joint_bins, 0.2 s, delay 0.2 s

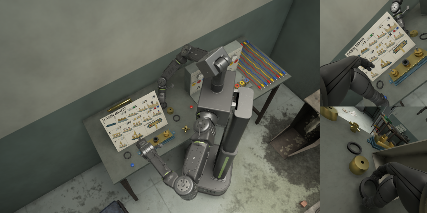R joints 60 45 -107 79 124 -36 -92, 425 -181 31, 0 0 -100, -11 99 0, 48, tips 13 8 105, 20 68 105, 5 70 105, -8 34 48, -18 34 43. L joints 64 89 -81 128 83 -40 -7, 402 282 273, 1 0 -100, -72 70 -1, 79, tips 12 7 104, 20 -85 105, 6 -85 105, -8 -34 55, -18 -33 50. Torso joints 922. Base. Camera 57 791 1692, 20 -49 -85, -96 -26 -8

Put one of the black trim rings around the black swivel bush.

150 128 99 166 88 152 181 106 128 128 128 128 128 128 128 128 128 127 129 127 128 128 128 128 128 128 128 128 128 128 250 128 128 128 128 128 128 128 128 128 128 128 128 128 128 128 128 128 128 128
